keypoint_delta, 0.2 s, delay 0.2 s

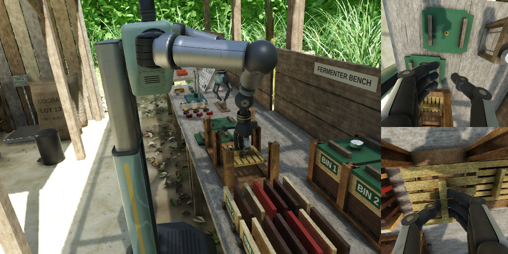R 186 561 1068, -1 100 7, -16 -7 98, 8, tips 0 -14 144, 23 12 146, 0 12 146, -23 12 146. L 159 471 1610, 0 100 1, 99 0 16, 24, tips 0 22 145, 23 -20 147, 0 -20 147, -23 -20 147. Base. Camera 690, -3 38 93, 100 8 0

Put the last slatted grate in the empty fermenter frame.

R499558499499499507502500492t500528484i500484493m500484493r500485493 L500500500495501499504501500t500500500i500499500m500499500r500499500 B500500500
